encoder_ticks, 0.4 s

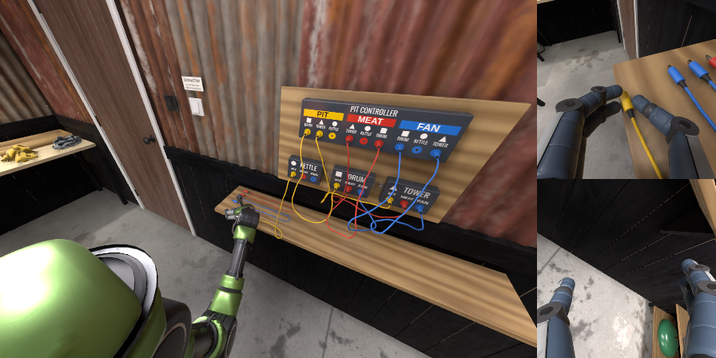R joints 6 -40 132 18 -63 27, 383 -244 737, 85 -24 -47, 23 -63 74, 126, tips 0 -75 146, 12 74 147, -12 74 147. L joints 15 11 106 -20 -61 121, 596 507 876, 13 87 -47, 94 -26 -21, 12, tips 0 15 146, 12 -14 147, -12 -14 147. Torso joints 491. Base. Head 27 34. Camera 110 41 1515, 73 38 -57, 46 -89 0
2118,1589,3550,2250,1331,2359,126,0,-75,146,12,74,147,-12,74,147,2215,2178,3256,1815,1359,3420,12,0,15,146,12,-14,147,-12,-14,147,491,0,0,2048,2360,2439

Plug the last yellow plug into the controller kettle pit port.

2118,1589,3550,2250,1331,2359,126,0,-75,146,12,74,147,-12,74,147,2222,2144,3274,1817,1436,3454,12,0,16,146,12,-14,146,-12,-14,146,491,0,0,2048,2360,2439
